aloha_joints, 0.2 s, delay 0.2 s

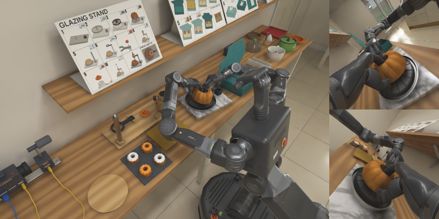R joints 88 78 -63 118 134 -41 -48, 480 -182 94, 21 50 -84, 30 78 55, 40, tips 15 20 124, 24 75 125, 6 76 125, -11 43 56, -22 42 51. L joints 102 12 -65 72 121 -77 -52, 515 -95 107, -11 -28 -95, 36 88 -30, 41, tips 15 -22 124, 24 -78 126, 7 -78 125, -10 -43 56, -22 -42 50. Torso joints 115. Base. Camera -46 829 987, 48 -54 -69, -75 -67 0
[1.777, 0.212, -1.136, 1.255, 2.118, -1.346, -0.914, 0.43, 0.015, -0.022, 0.124, 0.024, -0.078, 0.126, 0.007, -0.078, 0.125, -0.010, -0.043, 0.056, -0.022, -0.042, 0.050, 1.528, 1.354, -1.107, 2.056, 2.346, -0.709, -0.830, 0.42, 0.015, 0.020, 0.124, 0.024, 0.075, 0.125, 0.006, 0.076, 0.125, -0.011, 0.043, 0.056, -0.022, 0.042, 0.051, 0.115, 0.000, 0.000, 0.000]

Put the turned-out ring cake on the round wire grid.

[1.691, 0.251, -1.084, 1.271, 2.156, -1.314, -0.980, 0.27, 0.016, -0.031, 0.122, 0.024, -0.069, 0.124, 0.005, -0.067, 0.123, -0.010, -0.043, 0.056, -0.021, -0.041, 0.051, 1.639, 1.316, -1.161, 2.046, 2.216, -0.797, -0.675, 0.26, 0.016, 0.029, 0.123, 0.024, 0.065, 0.123, 0.005, 0.067, 0.122, -0.010, 0.043, 0.056, -0.021, 0.042, 0.050, 0.116, 0.000, 0.000, 0.000]
